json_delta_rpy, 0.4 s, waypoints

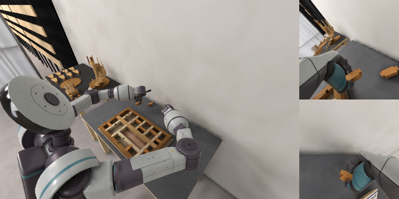R 851 -182 895, 0 -2 -100, 72 -69 2, 19, tips 21 38 153, 34 77 155, 9 77 154. L 837 354 895, -2 2 -100, -16 -99 -1, 19, tips 22 -38 153, 33 -77 154, 9 -77 154. Base. Camera 135 -567 1848, 53 57 -63, 69 -72 -6

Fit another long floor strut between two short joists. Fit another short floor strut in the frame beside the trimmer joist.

{"right": {"position": {"x": -85.3, "y": 64.7, "z": -0.5}, "rotation": {"roll": -0.6, "pitch": 1.6, "yaw": 26.5}, "grip": 0.03, "thumb": {"thumb_x": 1.3, "thumb_y": 14.8, "thumb_z": -4.1}, "index": {"index_x": -1.0, "index_y": -7.0, "index_z": -2.0}, "middle": {"middle_x": -0.5, "middle_y": -6.9, "middle_z": -2.9}}, "left": {"position": {"x": -63.2, "y": -16.0, "z": -0.7}, "rotation": {"roll": 0.1, "pitch": 1.8, "yaw": -24.9}, "grip": 0.03, "thumb": {"thumb_x": 1.7, "thumb_y": -16.1, "thumb_z": -4.3}, "index": {"index_x": -1.2, "index_y": 8.8, "index_z": -2.6}, "middle": {"middle_x": -0.5, "middle_y": 7.8, "middle_z": -3.1}}, "base": {"forward": 0.0, "left": 0.1, "turn_left": 0.0}}
